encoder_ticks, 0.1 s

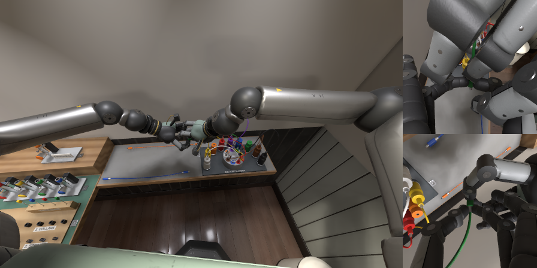R joints 97 26 -93 117 -56 -21 98, 525 79 1081, 41 49 -77, 6 83 56, 2, tips 0 -10 146, 23 41 147, 0 10 147, -23 41 147. L joints 86 62 -94 117 -35 12 159, 528 93 1055, 21 -75 -63, -97 -22 -6, 4, tips 0 13 129, 23 -89 140, 0 -8 131, -23 -89 140. Torso joints 786. Base. Camera 136 8 1513, 69 6 -72, 8 -100 0
3151,2340,991,3383,1406,1814,3165,2,0,-10,146,23,41,147,0,10,147,-23,41,147,3028,2755,976,3378,1646,2184,3856,4,0,13,129,23,-89,140,0,-8,131,-23,-89,140,786,0,0,2048

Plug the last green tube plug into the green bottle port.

3151,2340,991,3383,1406,1814,3165,0,0,-3,142,23,54,147,0,1,143,-23,54,147,3028,2754,976,3378,1646,2183,3856,0,0,-3,117,23,-89,140,0,18,107,-23,-89,140,786,0,0,2048
